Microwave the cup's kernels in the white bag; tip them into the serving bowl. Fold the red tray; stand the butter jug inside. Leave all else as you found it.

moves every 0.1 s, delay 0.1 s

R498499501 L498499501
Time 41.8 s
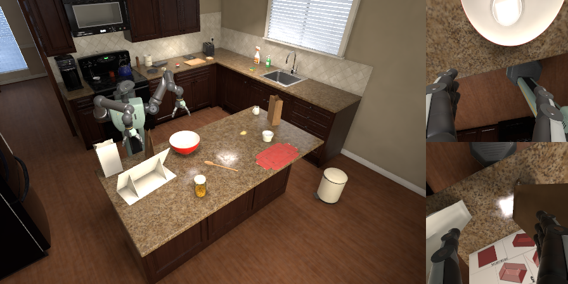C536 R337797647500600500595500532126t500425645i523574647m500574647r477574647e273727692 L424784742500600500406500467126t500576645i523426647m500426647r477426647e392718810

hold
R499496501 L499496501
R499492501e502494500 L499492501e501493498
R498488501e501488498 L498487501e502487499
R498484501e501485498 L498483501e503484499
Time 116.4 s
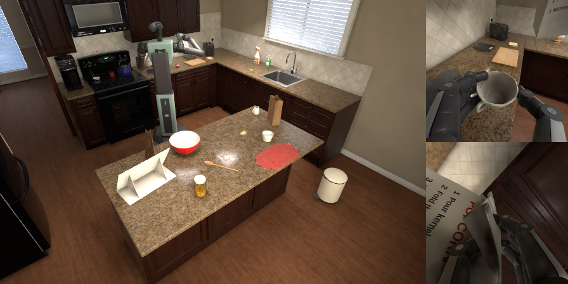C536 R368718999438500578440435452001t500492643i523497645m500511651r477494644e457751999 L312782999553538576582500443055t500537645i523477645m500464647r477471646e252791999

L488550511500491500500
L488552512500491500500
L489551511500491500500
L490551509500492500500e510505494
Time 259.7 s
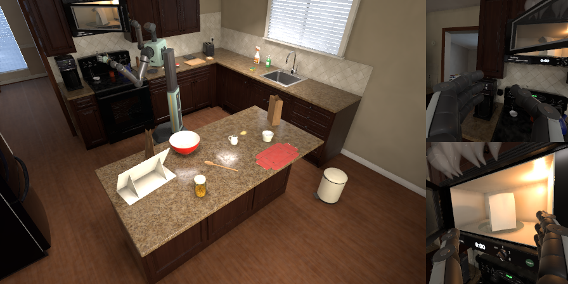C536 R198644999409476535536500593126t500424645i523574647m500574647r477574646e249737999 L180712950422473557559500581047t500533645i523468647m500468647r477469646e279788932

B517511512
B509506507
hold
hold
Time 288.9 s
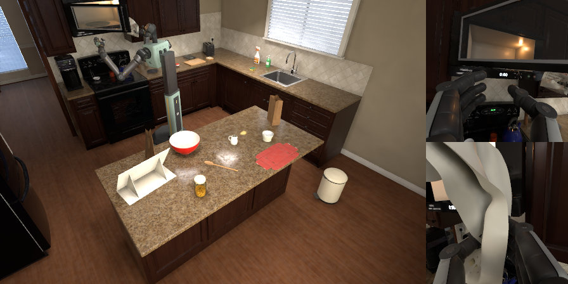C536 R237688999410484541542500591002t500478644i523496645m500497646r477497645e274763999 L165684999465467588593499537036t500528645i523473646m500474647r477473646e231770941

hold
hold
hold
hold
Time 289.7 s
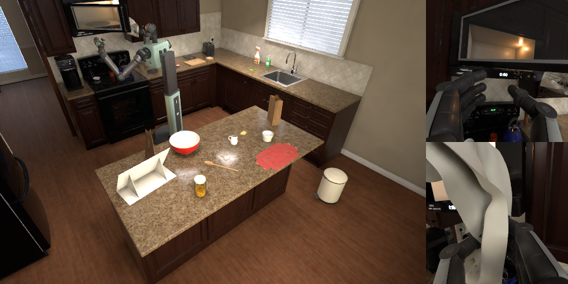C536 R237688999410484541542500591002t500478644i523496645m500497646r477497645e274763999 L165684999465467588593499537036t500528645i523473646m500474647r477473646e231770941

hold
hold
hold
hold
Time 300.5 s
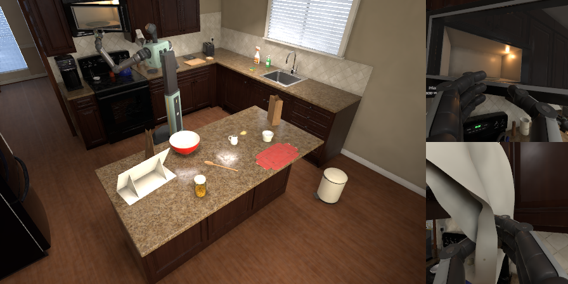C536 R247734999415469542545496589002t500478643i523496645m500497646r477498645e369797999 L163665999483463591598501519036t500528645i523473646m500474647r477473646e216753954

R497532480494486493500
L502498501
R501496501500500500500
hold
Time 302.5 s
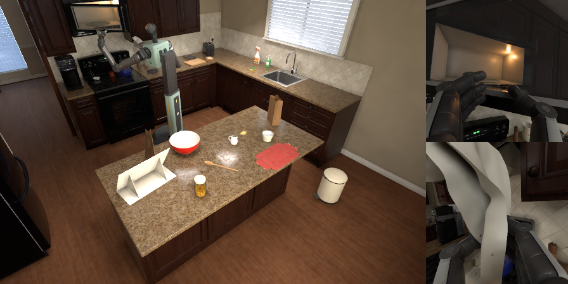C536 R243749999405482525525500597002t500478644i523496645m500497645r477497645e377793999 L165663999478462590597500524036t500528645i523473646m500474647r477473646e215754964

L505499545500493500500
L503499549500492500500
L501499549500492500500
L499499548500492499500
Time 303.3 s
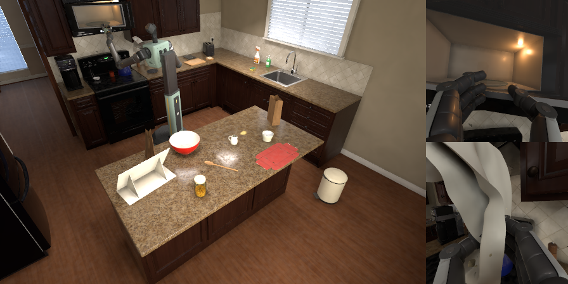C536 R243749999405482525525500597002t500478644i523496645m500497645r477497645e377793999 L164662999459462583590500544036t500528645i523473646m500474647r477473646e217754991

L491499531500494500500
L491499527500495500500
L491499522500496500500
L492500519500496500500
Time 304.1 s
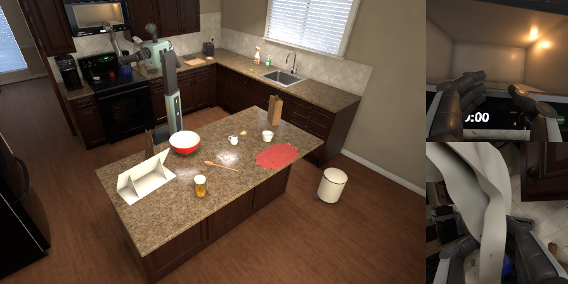C536 R243749999405482525525501597002t500478644i523496645m500497645r477497645e377793999 L155662999448462577583500556036t500528645i523473646m500474647r477473646e220746999

L495499507
L498499504500499500500
L500499500
hold
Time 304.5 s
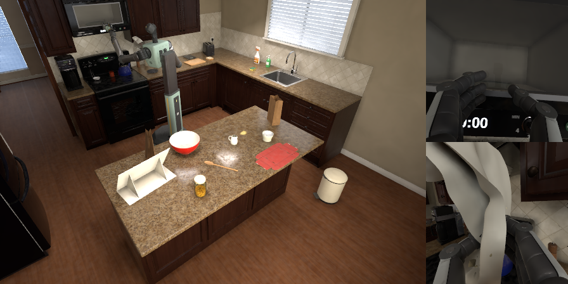C536 R243749999405482525525501597002t500478644i523496645m500497645r477497645e377793999 L153662999446462575581500559036t500528645i523473646m500474647r477473646e221743999

hold
hold
hold
R501499499 L500499497
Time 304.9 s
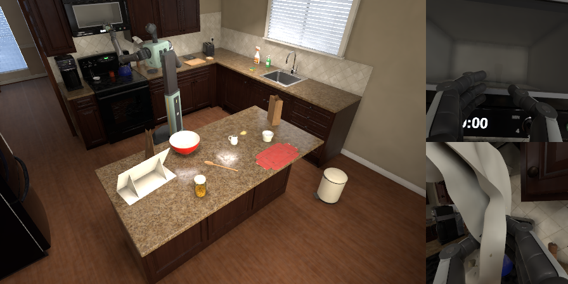C536 R243749999405482525525501597002t500478644i523496645m500497645r477497645e377793999 L153662999446462575581500559036t500528645i523473646m500474647r477473646e221743999

L500499496
hold
hold
hold
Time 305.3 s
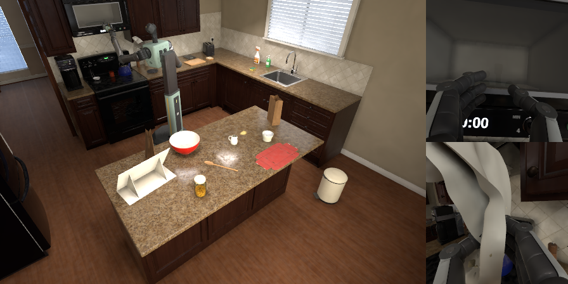C536 R243749999405482525525501597002t500478644i523496645m500497645r477497645e377793999 L152663999446462575581500559036t500528645i523473646m500474647r477473646e221743999

hold
hold
hold
hold
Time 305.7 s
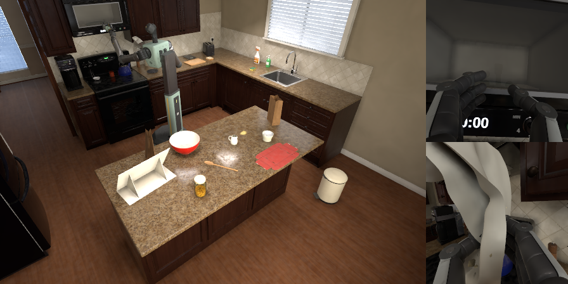C536 R243749999405482525525501597002t500478644i523496645m500497645r477497645e377793999 L152663999446462575581500559036t500528645i523473646m500474647r477473646e221743999

hold
hold
hold
hold
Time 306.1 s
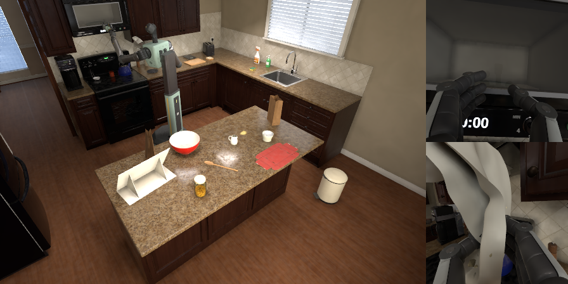C536 R243749999405482525525501597002t500478644i523496645m500497645r477497645e377793999 L152663999446462575581500559036t500528645i523473646m500474647r477473646e221743999

hold
hold
hold
hold
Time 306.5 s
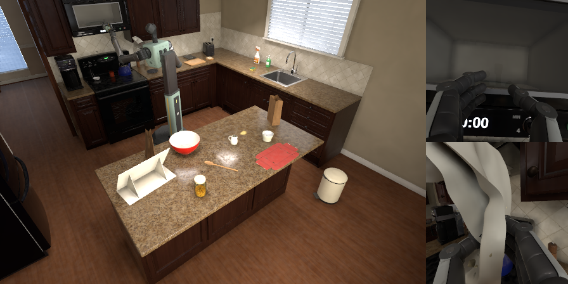C536 R243749999405482525525501597002t500478644i523496645m500497645r477497645e377793999 L152663999446462575581500559036t500528645i523473646m500474647r477473646e221743999

hold
hold
hold
hold
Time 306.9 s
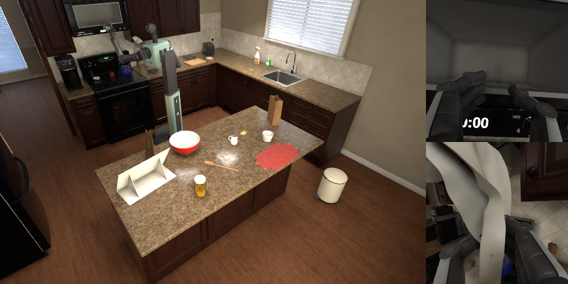C536 R243749999405482525525501597002t500478644i523496645m500497645r477497645e377793999 L152663999446462575581500559036t500528645i523473646m500474647r477473646e221743999

hold
hold
hold
hold
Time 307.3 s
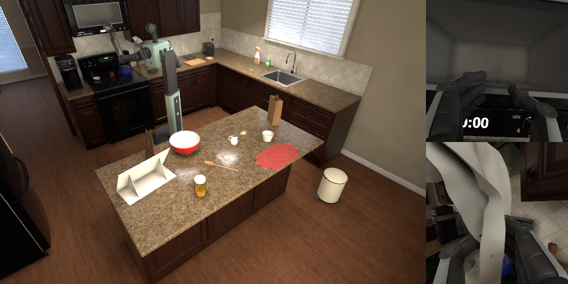C536 R243749999405482525525501597002t500478644i523496645m500497645r477497645e377793999 L152663999446462575581500559036t500528645i523473646m500474647r477473646e221743999

hold
hold
hold
hold
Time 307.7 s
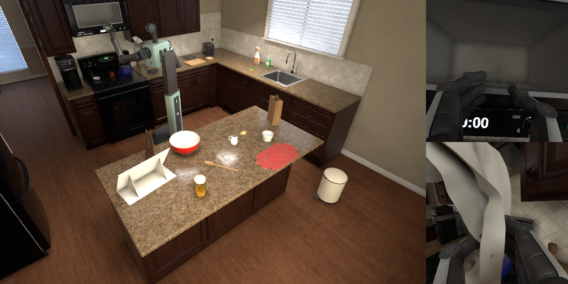C536 R243749999405482525525501597002t500478644i523496645m500497645r477497645e377793999 L152663999446462575581500559036t500528645i523473646m500474647r477473646e221743999

hold
hold
hold
hold
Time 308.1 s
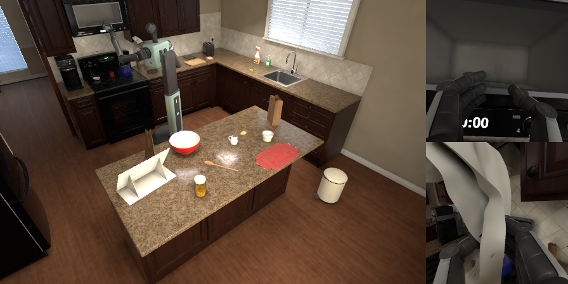C536 R243749999405482525525501597002t500478644i523496645m500497645r477497645e377793999 L152663999446462575581500559036t500528645i523473646m500474647r477473646e221743999

hold
hold
hold
hold
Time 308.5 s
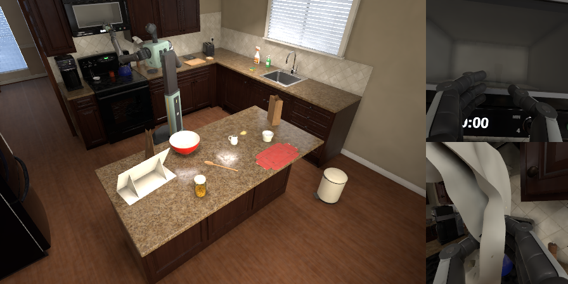C536 R243749999405482525525501597002t500478644i523496645m500497645r477497645e377793999 L152663999446462575581500559036t500528645i523473646m500474647r477473646e221743999

hold
hold
hold
hold
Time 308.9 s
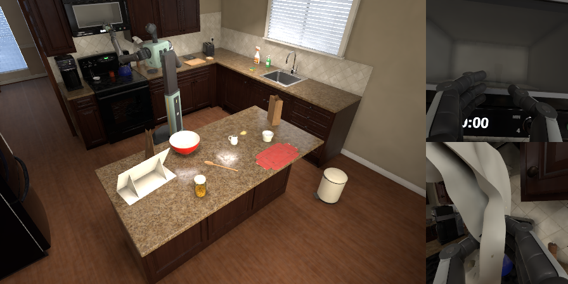C536 R243749999405482525525501597002t500478644i523496645m500497645r477497645e377793999 L152663999446462575581500559036t500528645i523473646m500474647r477473646e221743999

hold
hold
hold
hold
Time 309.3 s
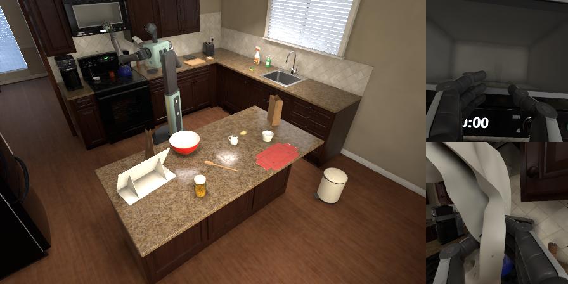C536 R243749999405482525525501597002t500478644i523496645m500497645r477497645e377793999 L152663999446462575581500559036t500528645i523473646m500474647r477473646e221743999

hold
hold
hold
L513511476t500502500i500499500m500498500r500499500e499520483
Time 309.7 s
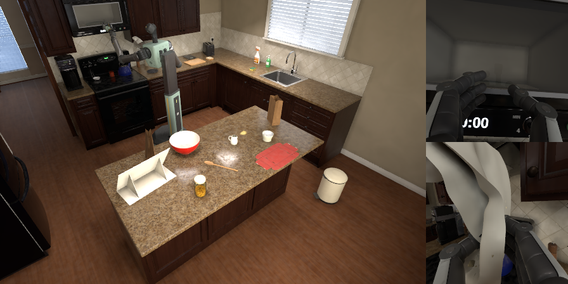C536 R243749999405482525525501597002t500478644i523496645m500497645r477497645e377793999 L152663999446462575581500559036t500528645i523473646m500474647r477473646e221743999

L524523455500501499500e500540465
L521531443499502498500t500501500
L513533443498503499500
L508537444497503499500
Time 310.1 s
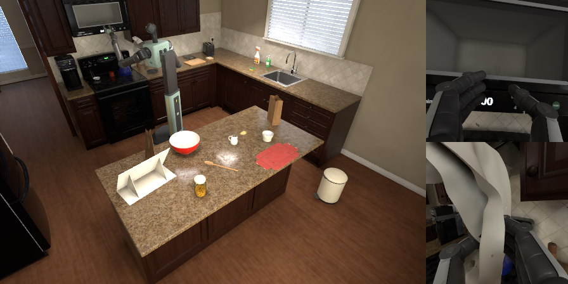C536 R243749999405482525525501597002t500478644i523496645m500497645r477497645e377793999 L159671999446464576582499558039t500529645i523473646m500472647r477473646e221757999

L507537447497503498500e508529450
L507538447497503498500e511525446
L507537446497504498500
L507537446497504498500
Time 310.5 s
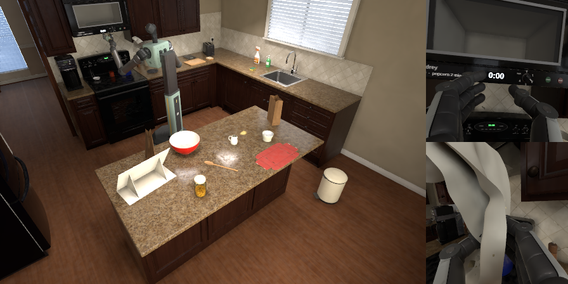C536 R243749999405482525525500597002t500478644i523496645m500497645r477497645e377793999 L162688999448469580584500555040t500529645i523473646m500472647r477472646e225771977

L507537445497504498500
L506537446497503498500
L506538446497503498500
L507538446497504498500
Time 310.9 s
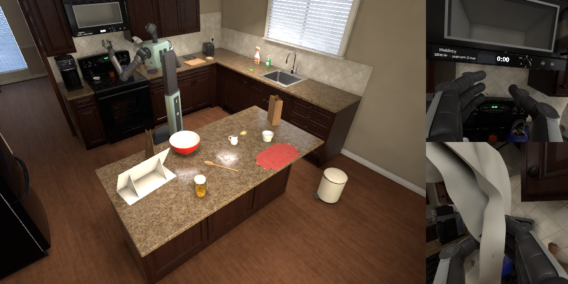C536 R243749999405482525525500597002t500478644i523496645m500497645r477497645e377793999 L165705999451474584586499550040t500529645i523472646m500472647r477472646e234779953

L507536450497504499500
L505522468498502499500
hold
hold
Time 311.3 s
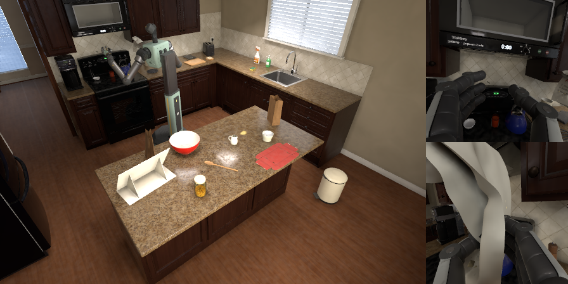C536 R243749999405482525525500597002t500478644i523496645m500497645r477497645e377793999 L167719999455479587589499546040t500529645i523472646m500472647r477472646e247782936

hold
hold
hold
hold
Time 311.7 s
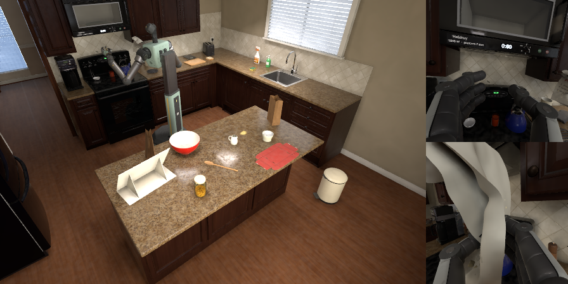C536 R243749999405482525525501597002t500478644i523496645m500497645r477497645e377793999 L167719999455479587589499546040t500529645i523472646m500472647r477472646e247782935

L502499499
hold
hold
hold
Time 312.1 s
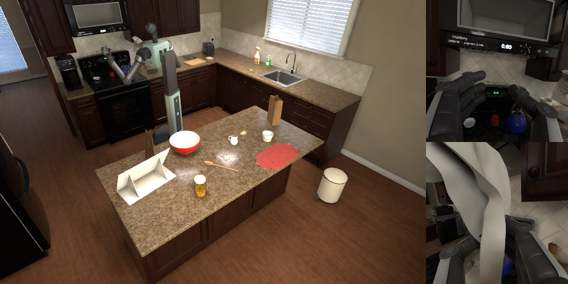C536 R243749999405482525525500597002t500478644i523496645m500497645r477497645e377793999 L167719999455479587589499546040t500529645i523472646m500472647r477472646e247782935

hold
L502499499
B500502504
B501506509
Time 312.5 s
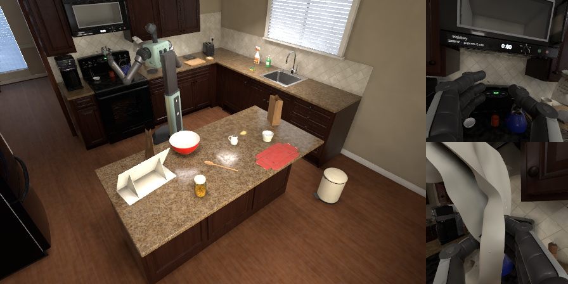C536 R243749999405482525525500597002t500478644i523496645m500497645r477497645e377793999 L167719999455479587589499546040t500529645i523472646m500472647r477472646e247782935

B501509515
B501512520
B501516526
B502519530
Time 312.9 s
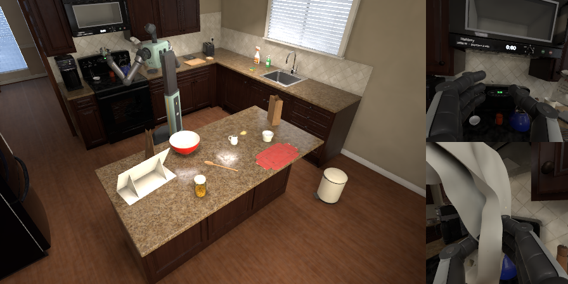C536 R236749999404482521521501598002t500478644i523496645m500497645r477497645e371793999 L165719999451479585587499550040t500529645i523472646m500472647r477472646e249782929

B502522536
B501524540
B501527545
B501530549
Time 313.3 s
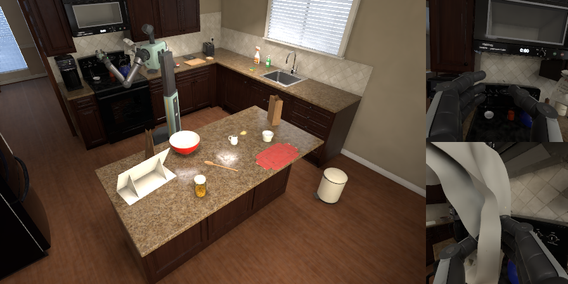C536 R217749999402482510510500599002t500478644i523496645m500497645r477497645e356793999 L160719996442479579581499559040t500529645i523472646m500472647r477472646e254782912

B502533555
B502535559
B501537562
B501540566
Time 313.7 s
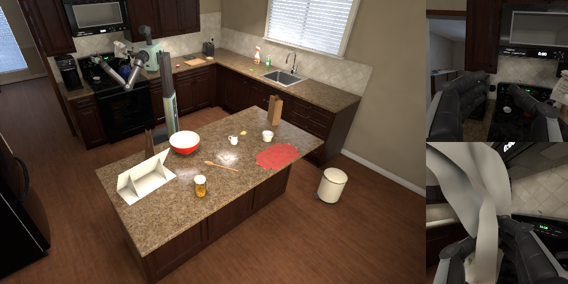C536 R193749999402482494494500600002t500478644i523496645m500497645r477497645e334793999 L159719956430479569570499571040t500529645i523472646m500472647r477472646e265782887

B502541568
B502543571
B501545574
B501547578
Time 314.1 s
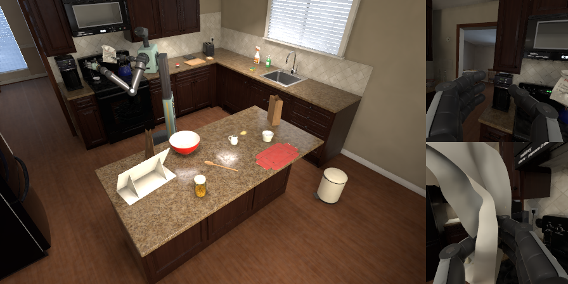C536 R171749999405482474474500596002t500478644i523496645m500497645r477497645e309793999 L167719904417479553554499584040t500529645i523472646m500472647r477472646e285782859

B501547579
B501549581
B501550583
B501551584
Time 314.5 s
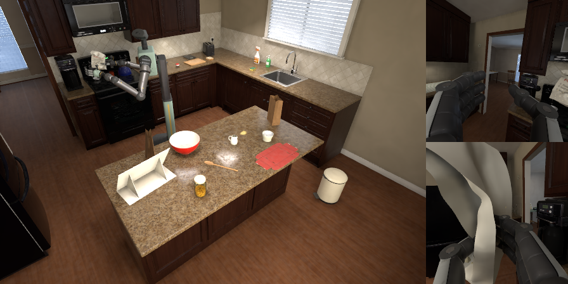C536 R159749997413482455454500589002t500478644i523496645m500497645r477497645e286793999 L186719854408479534535499594040t500529645i523472646m500472647r477472646e315782832

B501551585
B501551585
B501551585
B501551585
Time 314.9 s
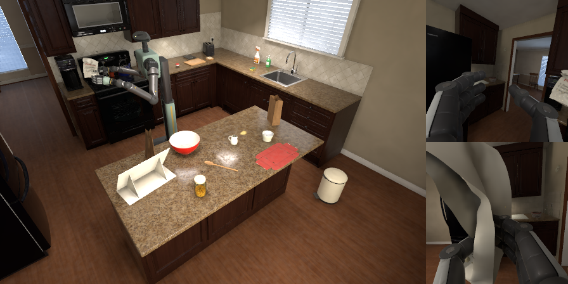C536 R161749923429482431430500572002t500478644i523496645m500497645r477497645e269793999 L228719794402479506506499600040t500529645i523472646m500472647r477472646e353782812

B501552586
B501550583
B501549581
B501549580
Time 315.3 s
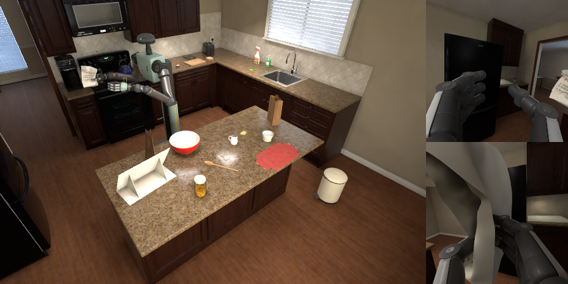C536 R181749861450482415414500551002t500478644i523496645m500497645r477497645e262793977 L279719753404479481481499598040t500529645i523472646m500472647r477472646e396782803

B501549580
B501546577
B501544574
B501543572
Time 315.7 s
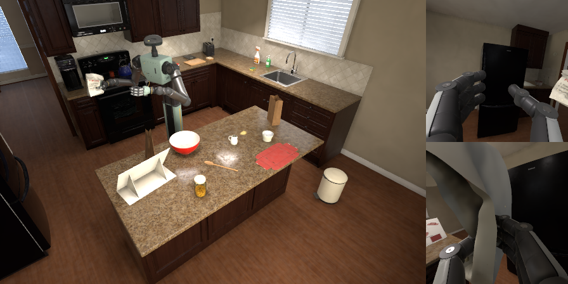C536 R214749809471482406404500529002t500478644i523495645m500497645r477497645e264793942 L335719728412479458458499591040t500529645i523472646m500472647r477472646e436782805

B501541568
B501539565
B502536560
B502534558
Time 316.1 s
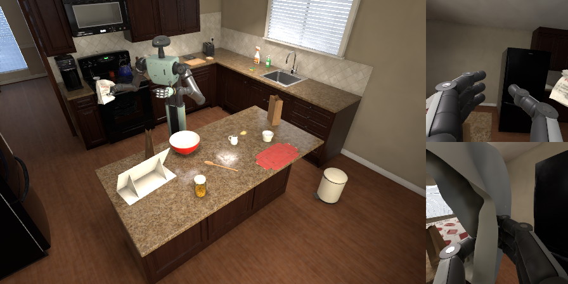C536 R252749772492482402400500508002t500478644i523496645m500497645r477497645e273793912 L387719718422479441439499580040t500529645i523472646m500472647r477472646e469782814

B502532553
B501530549
B501527544
B501523539
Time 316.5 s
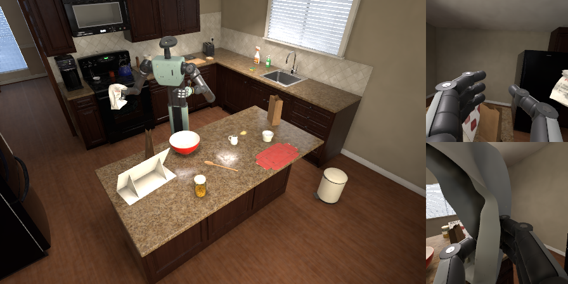C536 R286749749508482402400500492002t500478644i523496645m500497645r477497645e284793890 L429719718433479429427499568040t500529645i523472646m500472647r477472646e494782826

B502520534
B502518530
B501514524
B501511519
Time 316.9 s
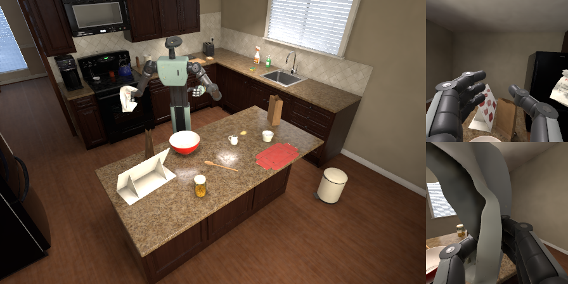C536 R311749737519482403402500481002t500478644i523496645m500497645r477497645e293793877 L456719722441479422420499560040t500529645i523472646m500472647r477472646e509782836

B501508513
B500505508
hold
hold
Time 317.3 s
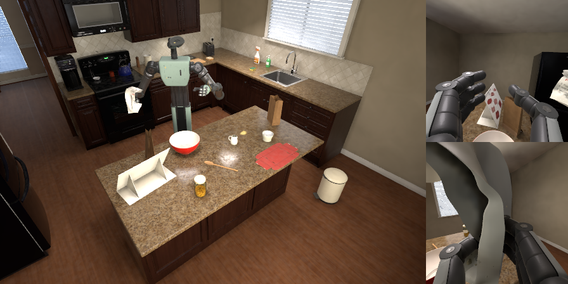C536 R321749733523482404403500477002t500478644i523496645m500497645r477497645e297793872 L467719724445479419418499557040t500529645i523472646m500472647r477472646e515782840

hold
hold
hold
hold
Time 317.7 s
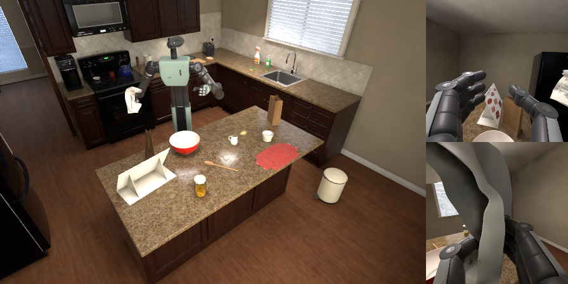C536 R321749733523482404403501477002t500478644i523496645m500497645r477497645e297793872 L466719724445479419417499556040t500529645i523472646m500472647r477472646e515782840

hold
hold
hold
hold
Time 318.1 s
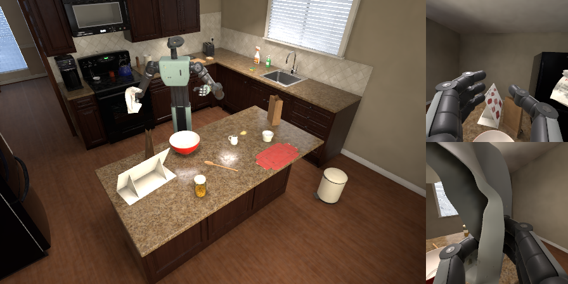C536 R321749733523482404403500476002t500478644i523496645m500497645r477497645e297793872 L466719724445479419417499556040t500529645i523472646m500472647r477472646e515782840

hold
Re491494500
Re479486502
Re473481502
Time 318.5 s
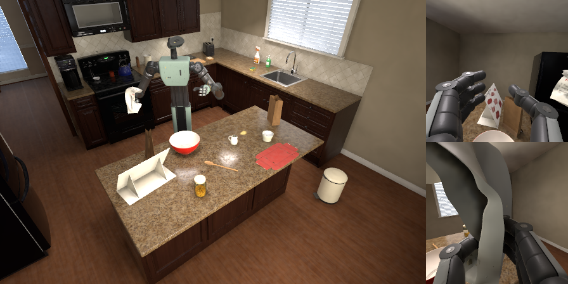C536 R321749733523482404403500477002t500478644i523496645m500497645r477497645e296792872 L466719724445479419417499556040t500529645i523472646m500472647r477472646e515782840

Re473479501
Re474478499
Re475477498
R501500501e477477496 L500500501
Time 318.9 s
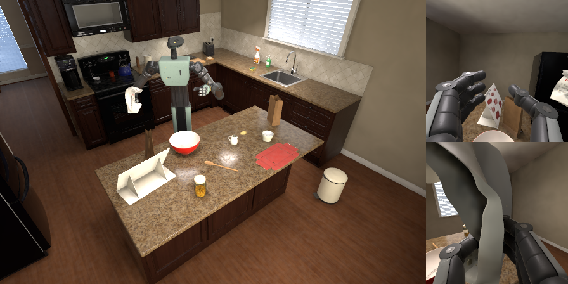C536 R321749733523482404403500476002t500478644i523496645m500497645r477497645e284782873 L466719724445479419417499556040t500529645i523472646m500472647r477472646e515782840

R515506497501502499500e496497488 L495508498492502495500
R534514491503505497500e523524480 L488519494483503488500
R546518487504505496500e541539475 L485526491478504485500
R549517486503505495500e549539476 L486526490478505485500
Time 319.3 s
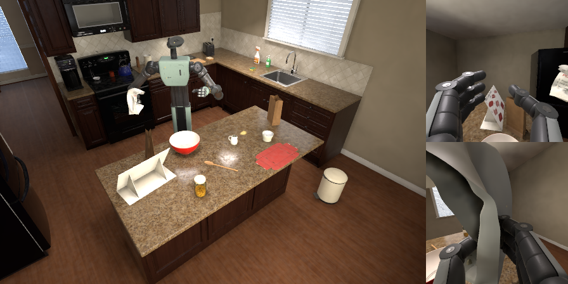C536 R327752731519484403402503480002t500478644i523496645m500497645r477498645e283782869 L463723723441474424420513558040t500529645i523472646m500472647r477472646e513784841

R549517488503505495500 L485526491477505485500
R547517489504505496500 L484524493477505485500
R545517489504505496500 L483524493477505485500
R544517489503505495500 L483524492478504485500
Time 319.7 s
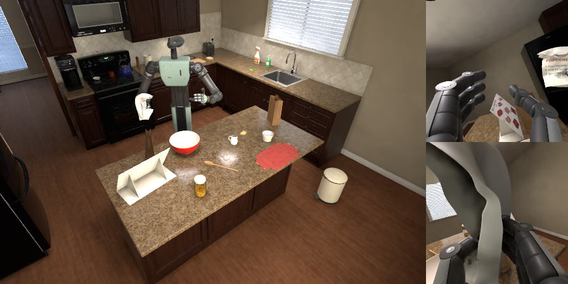C536 R348760724510488401401511488002t500478644i523496645m500497645r477497645e306797859 L456735719429464440431550553040t500529645i523472646m500472647r477472646e511783837

R544517488503506495500 L482525491478504485500
R545518488504506496500e558509483 L481525491478505484500
R545518488504505496500 L482524492477505484500
R544517488504505495500 L482523492477505484500
